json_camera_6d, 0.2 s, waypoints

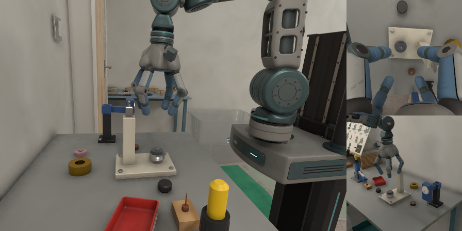R -45 -25 570, -10 97 23, -88 -20 43, 73, tips 0 -46 157, 46 0 158, 0 46 157, -46 0 157. Base. Camera 297, 6 -97 -25
{"arm": {"position": [-0.045, -0.025, 0.570], "rotation": [-0.464, 0.163, -0.871, -0.880, -0.195, 0.432], "gripper": 0.073, "thumb": [0.000, -0.046, 0.157], "index": [0.046, 0.000, 0.158], "middle": [0.000, 0.046, 0.157], "ring": [-0.046, 0.000, 0.157]}, "base": [0.000, 0.000, 0.000]}

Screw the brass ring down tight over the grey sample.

{"arm": {"position": [-0.067, -0.062, 0.555], "rotation": [-0.460, 0.084, -0.884, -0.866, -0.262, 0.426], "gripper": 0.073, "thumb": [0.000, -0.046, 0.157], "index": [0.047, 0.000, 0.157], "middle": [0.000, 0.046, 0.157], "ring": [-0.046, 0.000, 0.157]}, "base": [0.000, 0.000, 0.000]}
